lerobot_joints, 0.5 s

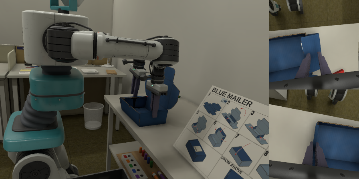R joints 90 13 -105 79 -88 75 -115, 492 -37 59, 0 -1 -100, -2 100 -1, 8. L joints 86 36 -94 94 81 -92 59, 487 207 97, 0 17 -99, -2 99 17, 26. Torso joints 358. Base. Camera -11 -870 447, 41 87 -27, 91 -40 8
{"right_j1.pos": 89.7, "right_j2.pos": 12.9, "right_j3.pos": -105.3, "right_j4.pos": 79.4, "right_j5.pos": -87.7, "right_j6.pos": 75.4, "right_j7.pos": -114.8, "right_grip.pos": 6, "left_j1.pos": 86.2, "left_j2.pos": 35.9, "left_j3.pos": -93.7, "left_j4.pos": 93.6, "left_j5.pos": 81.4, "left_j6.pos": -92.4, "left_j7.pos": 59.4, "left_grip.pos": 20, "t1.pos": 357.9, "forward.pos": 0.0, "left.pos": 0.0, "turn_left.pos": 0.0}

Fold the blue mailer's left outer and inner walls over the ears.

{"right_j1.pos": 89.5, "right_j2.pos": 12.2, "right_j3.pos": -105.4, "right_j4.pos": 78.4, "right_j5.pos": -87.7, "right_j6.pos": 75.7, "right_j7.pos": -115.1, "right_grip.pos": 4, "left_j1.pos": 83.6, "left_j2.pos": 35.5, "left_j3.pos": -94.7, "left_j4.pos": 91.8, "left_j5.pos": 79.4, "left_j6.pos": -90.2, "left_j7.pos": 58.4, "left_grip.pos": 20, "t1.pos": 357.3, "forward.pos": -0.1, "left.pos": 0.0, "turn_left.pos": 0.0}
